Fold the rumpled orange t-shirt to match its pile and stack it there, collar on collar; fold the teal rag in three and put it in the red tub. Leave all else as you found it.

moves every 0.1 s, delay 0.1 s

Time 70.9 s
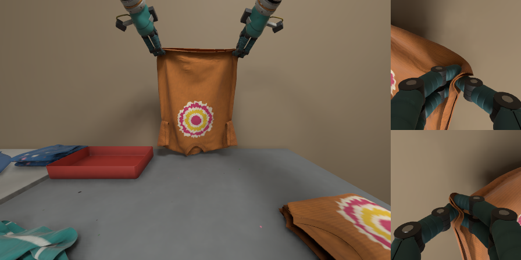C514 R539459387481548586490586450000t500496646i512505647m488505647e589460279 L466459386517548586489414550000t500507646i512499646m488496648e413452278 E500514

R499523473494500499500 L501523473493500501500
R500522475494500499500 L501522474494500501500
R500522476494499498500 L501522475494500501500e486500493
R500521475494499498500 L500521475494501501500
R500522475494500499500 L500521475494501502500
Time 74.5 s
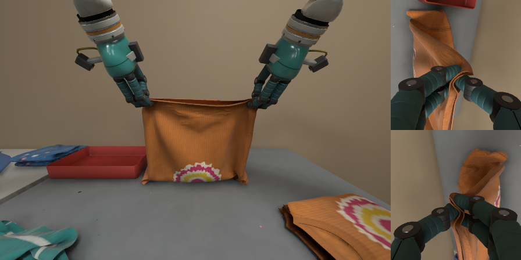C514 R539504338486576563496563422000t500496646i512505647m488505647e613473266 L467505336513577563494437578000t500507646i512499646m488496648e391461268 E500514

R500533466494500499500 L500533466494500502500
R500533467494499499500 L500533467494500502500
R500533467493499498500 L500533468494500502500
R500532468493500498500 L500532468494500501500
R500532469494500499500 L500532469494500501500e498511499
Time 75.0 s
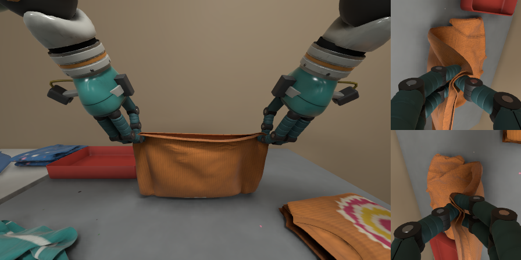C514 R539523319488583554498554416000t500496646i512505647m488505647e617480262 L467523318511583554496446584000t500507646i512499646m488496648e388467266 E500514

R500531469494500499500 L500531469493500502500
R501530469494500498500 L500530469494500502500
R500531470494500499500 L500531470494500501500
R500531470494500499500 L500531471494500501500
R500529470494500499500 L500530471494500501500
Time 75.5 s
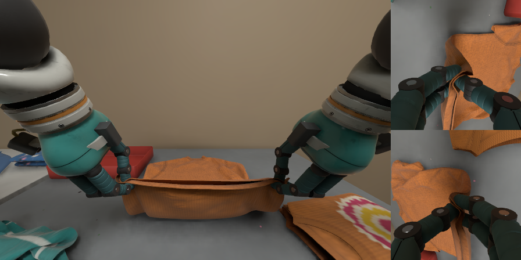C514 R540540301490589545499545411000t500495646i512505647m488505647e619487259 L467540300509589545497455589000t500507646i512499646m488496648e388476266 E500514

R500528471494500499500 L501529471494500501500e503516501
R500527472494500498500 L500526472494500501500
R500525473494500498500 L500524473495501502500
R500521474495500499500 L500522475495500501500
R500518475496500499500 L501519476495500501500
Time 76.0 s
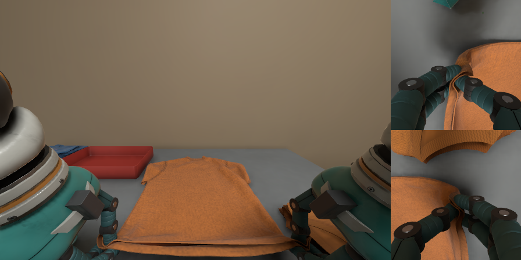C514 R540557284493594534500534406000t500495646i512505647m488504647e619497256 L467557283507594534498466594000t500507646i512499646m488496648e390487266 E500514

R500517476496500499500 L501516476496500501500
R501515478496500499500 L500515478497500501500e503512500
R500511482497500500500 L500512482497500501500
R498509486498499500500e499516492 L500508486497500501500
R499507488498499499500e497543475 L500507487
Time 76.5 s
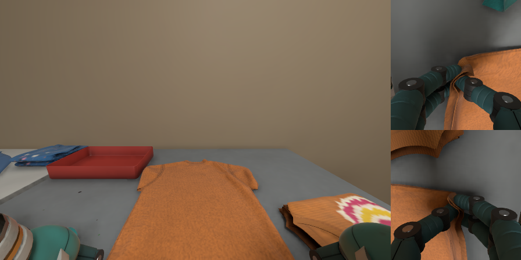C514 R540564273494596528501528404000t500495646i512505647m488504647e619502253 L467564272505596529498471596000t500507646i512499646m488496648e391493266 E500514

R498506489498499499500e490569457 L500506488498500500500
R500506489498500500500e480578444 L500505489498500500500
R504504492499501499500e480557453 L500503493
R504502496499502499500e489525477 L500501497499500500500
L500500500
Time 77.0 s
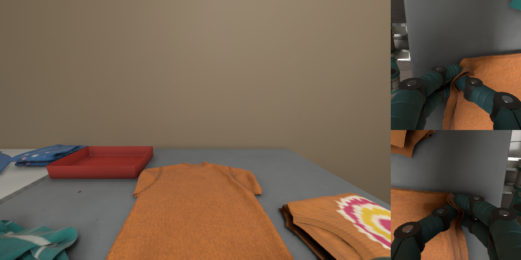C514 R540567267494597524501525403000t500495646i512505647m488504647e613532233 L467567266505597526498475597000t500507646i512499646m488496648e392496266 E500514

hold
hold
hold
E500512
E500539
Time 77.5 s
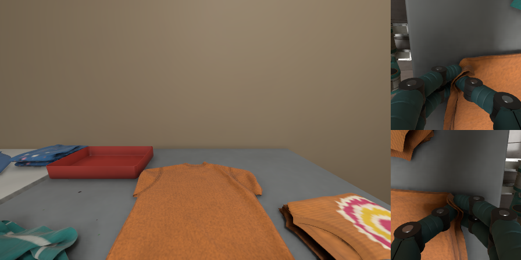C515 R540567267494597524501524403000t500495646i512505647m488504647e612533231 L467567266505597525498475597000t500507646i512499646m488496648e392496266 E500514

E500571
E500595
E500600
E500584
E500553
